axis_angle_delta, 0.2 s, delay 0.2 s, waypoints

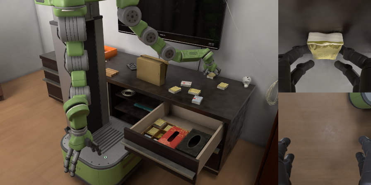R 318 -414 545, 0 0 -100, 0 100 0, 126, tips 18 -74 147, 18 74 147, -18 74 147, -18 -74 147. L 394 811 526, 5 64 -77, -100 8 0, 45, tips 18 31 146, 18 -31 146, -18 -29 146, -18 29 146. Base. Camera 951 -885 1271, -52 71 -47, 80 59 0

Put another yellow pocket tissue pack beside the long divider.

right position: 0.0 0.0 0.0; rotation: 0.72 -0.69 -0.01 0.1
left position: 0.1 -2.8 1.8; rotation: -0.49 -0.23 0.84 0.5; gripper: 4.2; thumb: 0.0 0.0 0.1; index: 0.0 0.1 0.0; middle: 0.0 0.0 0.0
base: 0.0 0.0 0.0
